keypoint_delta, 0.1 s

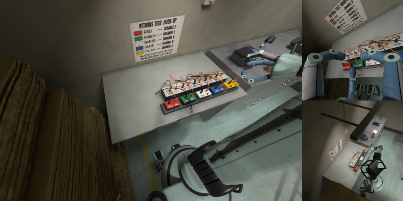R 418 300 374, -57 47 67, 55 83 -12, 40, tips 0 -28 133, 25 14 133, -24 14 133. Base. Camera 1503, 0 85 53, 100 0 0

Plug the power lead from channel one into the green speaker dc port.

R519488499499499501499499501t500499500i500500500m500500500 B500500500
